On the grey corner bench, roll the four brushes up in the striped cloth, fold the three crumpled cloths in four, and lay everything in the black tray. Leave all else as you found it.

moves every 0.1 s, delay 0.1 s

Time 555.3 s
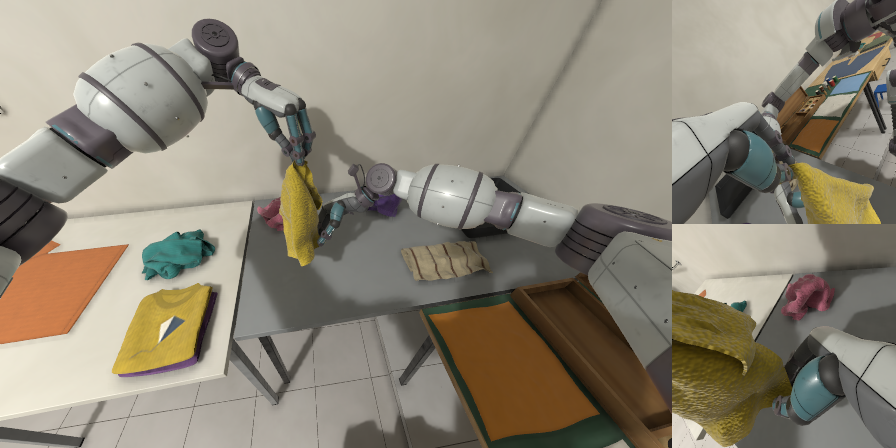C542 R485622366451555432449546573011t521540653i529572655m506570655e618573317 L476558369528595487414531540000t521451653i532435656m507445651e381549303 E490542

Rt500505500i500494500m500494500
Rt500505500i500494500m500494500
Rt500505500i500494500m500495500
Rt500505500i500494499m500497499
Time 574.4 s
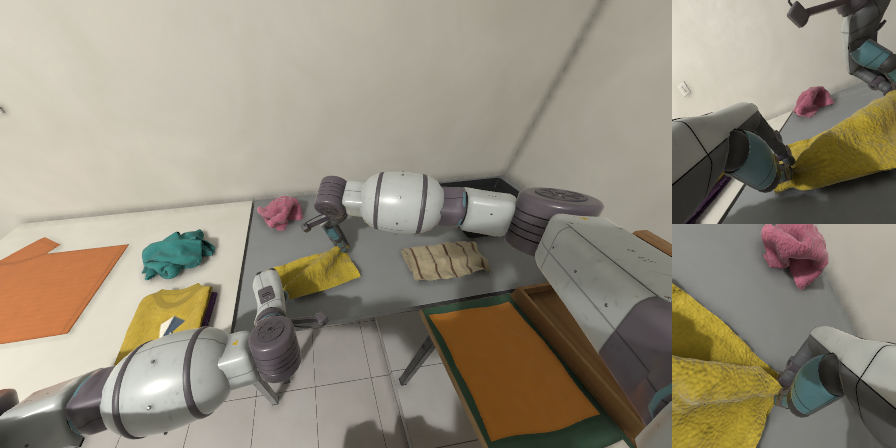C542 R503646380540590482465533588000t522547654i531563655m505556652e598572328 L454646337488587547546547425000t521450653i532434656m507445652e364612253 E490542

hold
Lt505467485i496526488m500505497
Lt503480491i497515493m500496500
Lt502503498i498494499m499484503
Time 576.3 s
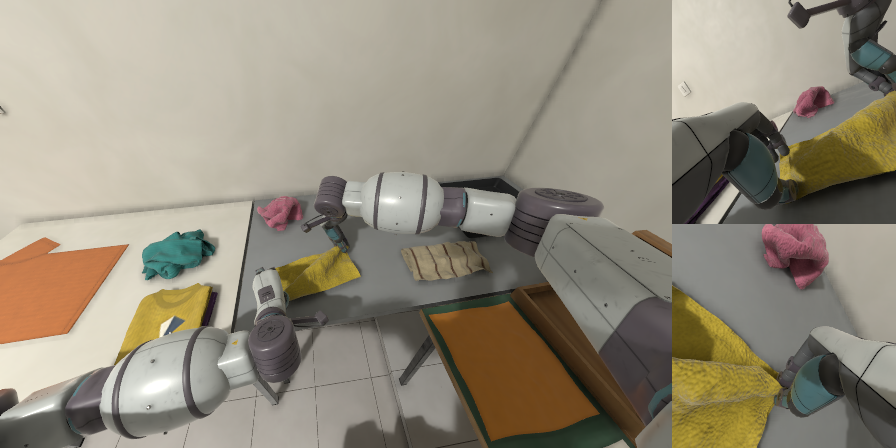C542 R503646380540590482465533588000t522547654i531563655m505556652e598572329 L454646337488587547546547425040t522472653i530412655m505412655e364612253 E490542

Lt500504501
L499496501499501498500
L498491501497503496500
L497486501496505494500
L497483501495506492500t500499500e482480494
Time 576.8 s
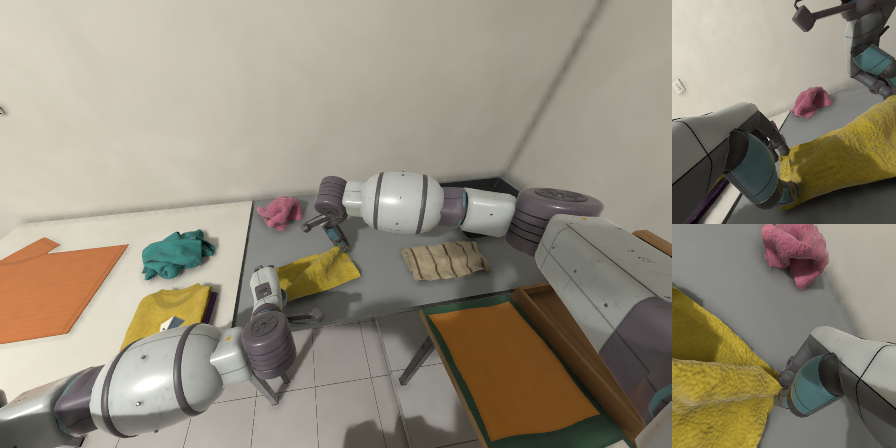C542 R503646380540590482465533588000t522547654i531563655m505556652e598572328 L454644337492589545546543422043t522475654i530412655m505412655e363611252 E490542

L498482504495507490500t500497500e481478494
L499483506496507489500e481479492
L500485508496507489500
L501485511496508490500
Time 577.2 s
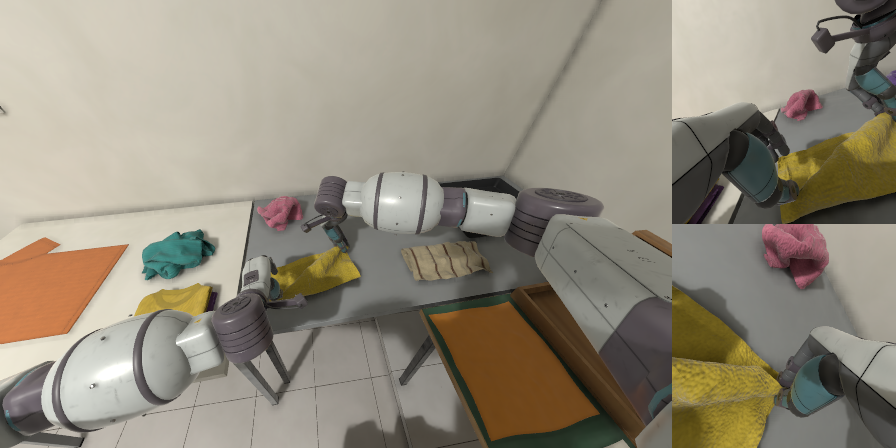C542 R503646380540590482465533588000t522547654i531563655m505556652e598572328 L454637339509592539543531416041t522473654i530412655m505412655e355603250 E490542

L502488513496508490500
L503490515496507489500
L504492515496507490500
L503494514497506492500
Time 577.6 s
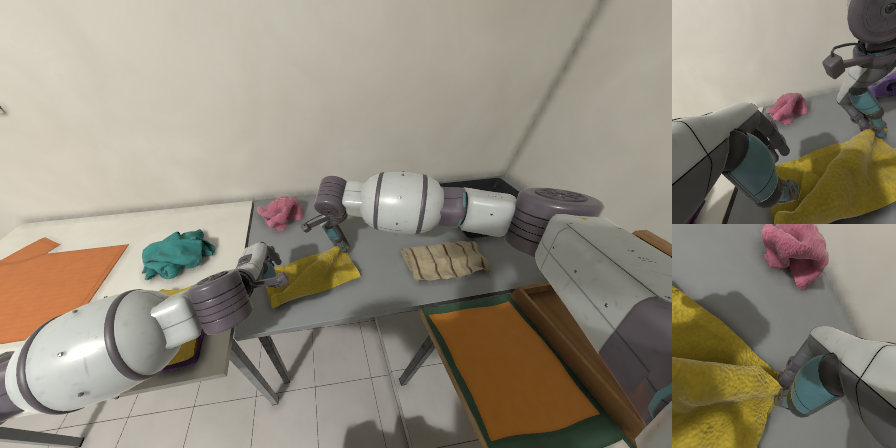C542 R503646380540590482465533588000t522547654i531563655m505556652e598572329 L456632344526591531538520410040t522473654i530412655m505412655e350596248 E490542

L503496511498504494500
L502498508499503496500
L502499505
L500500502500500499500
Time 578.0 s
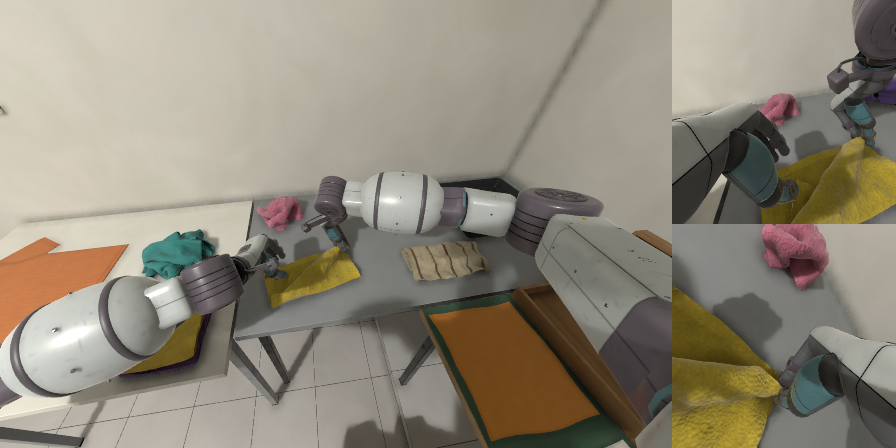C542 R503646380540590482465533588000t522547654i531563655m505556652e598572328 L458631348535590526533514407040t522473654i530412655m505412655e349593248 E490542

L500500500
hold
hold
hold
R503497498501500501500
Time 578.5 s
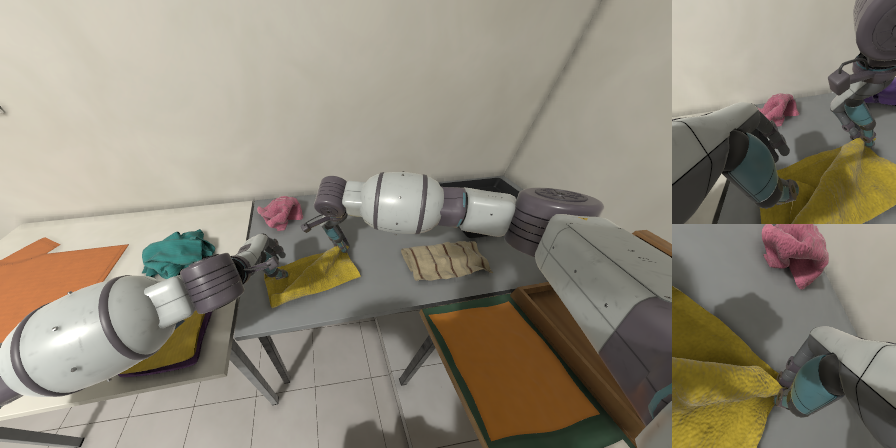C542 R503646380540590482465533588000t522547654i531563655m505556652e598572328 L458630348535590527534514407040t522473654i530412655m505412655e349593248 E490542

R506493495502499503500
R510491491503499505500
R512490487503500507500
R514492486504500507500
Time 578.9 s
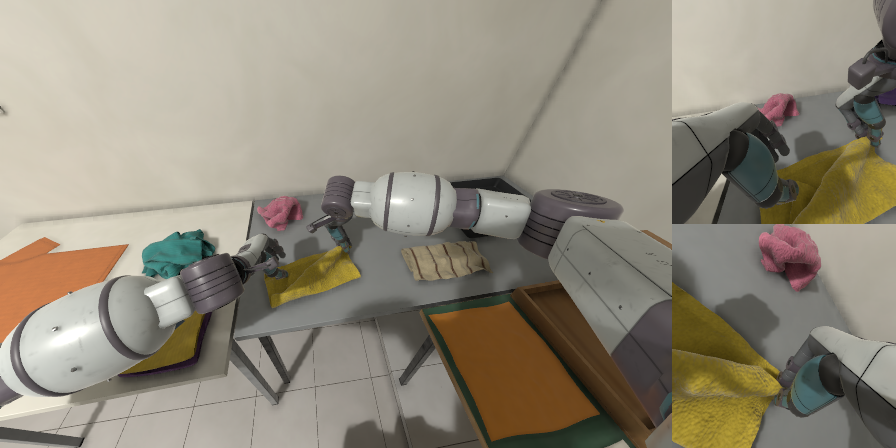C542 R506643376534593486463527589000t522547654i531563655m505556652e607572325 L458630348535590527534514407040t522473654i530412655m505412655e349593248 E490542

R514495487504499507500e530497483
R514499486503499507500e530497482
R514500487503500508500
R514503486502500507500
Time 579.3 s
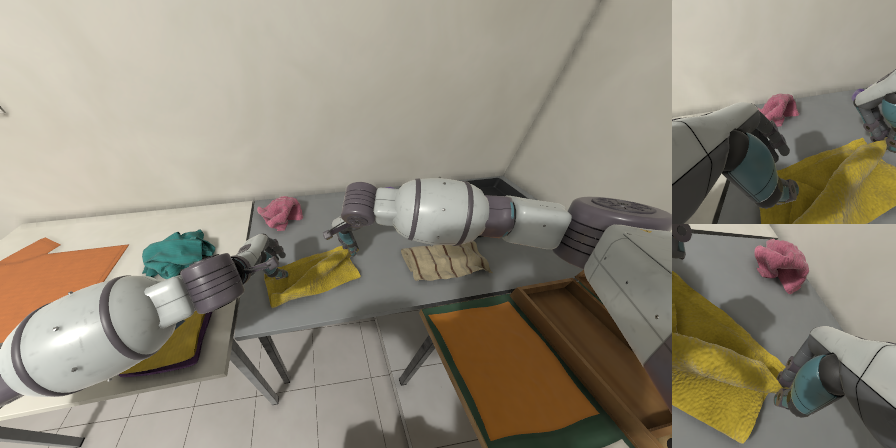C542 R511642372525596491460519589000t522547654i531563655m505556652e616571319 L458631349535590527534514407040t522473654i530412655m505412655e349593248 E490542

R514504486502499507500
R512506488502499506500
R511507490502499506500
R508506492
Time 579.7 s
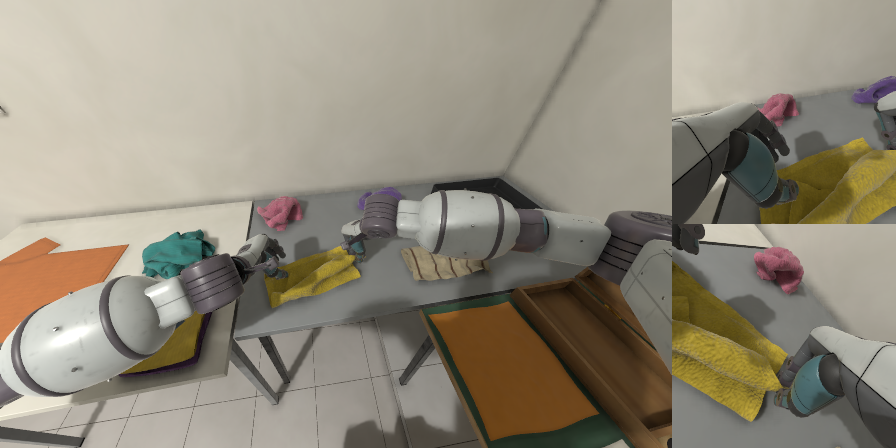C542 R516644366516599495457512590000t522547654i531563655m505556652e627572311 L458631349535590527534514407040t522473654i530412655m505412655e349593248 E490542

R506505494501500503500
hold
hold
hold
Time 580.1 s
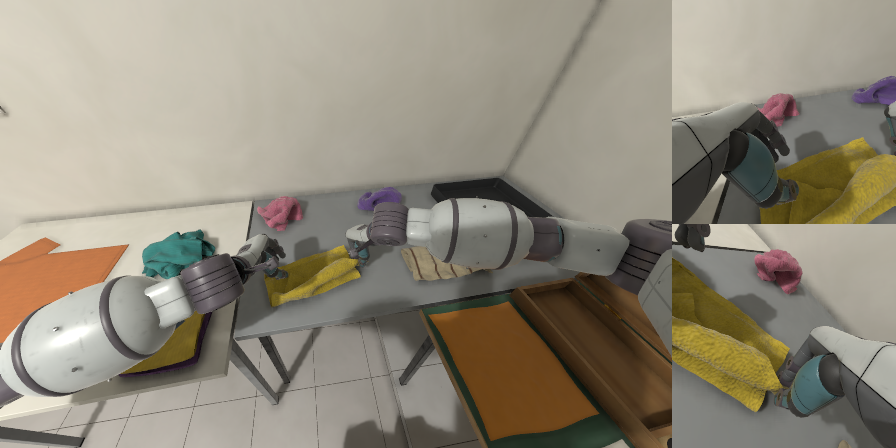C542 R517645364512599496456509589000t522547654i531563655m505556652e631573306 L458631348535590527534514407040t522473654i530412655m505412655e349593248 E490542

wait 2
Rt504532486i497479490m502496497 Lt500495500i500503500m500504500
Rt502514493i498495496m501508500 Lt500496499i500502500m500501500
Rt500493498i499513500m500516501 Lt501486497i500508499m500504499
Rt499484500i499518500m500520502 Lt499498500i500502500m500502500
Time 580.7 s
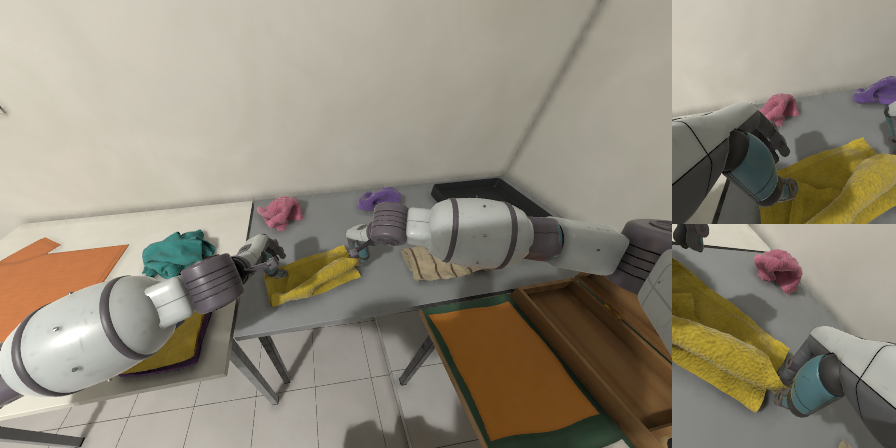C542 R517645364512599496456509589000t522549653i531564655m506559652e631573306 L458631348535590527534514407035t522469653i530414655m505414655e349593248 E490542

Rt500482502i499519500m500520502 Lt500496499i500503499m500502499
Rt500490501i499510499 Lt501489497i500508498m500505499
Ri500503500 Lt500503501i500500501m500500501
Ri500499500m500501500 Lt499507502i500497501m500499501
